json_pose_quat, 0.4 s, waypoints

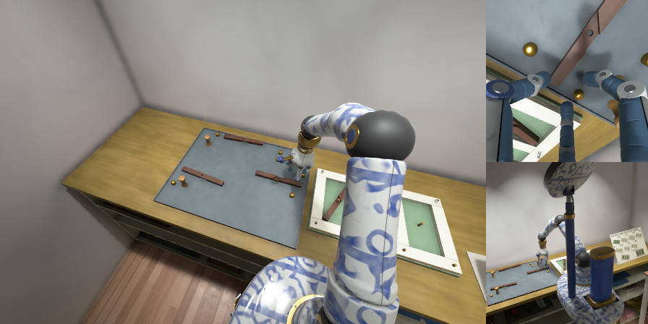R 559 129 83, 0 0 -100, 100 9 0, 44, tips 0 -31 147, 26 15 147, -26 15 147. Base. Camera 12 176 773, 60 21 -78, 33 -94 0
{"arm": {"position": [0.559, 0.129, 0.083], "rotation": [0.002, -0.675, -0.738, 0.000], "gripper": 0.044, "thumb": [0.000, -0.031, 0.147], "index": [0.026, 0.015, 0.147], "middle": [-0.026, 0.015, 0.147]}, "base": [0.000, 0.000, 0.000]}

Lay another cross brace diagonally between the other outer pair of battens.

{"arm": {"position": [0.559, 0.145, 0.070], "rotation": [0.002, -0.707, -0.707, 0.001], "gripper": 0.045}}
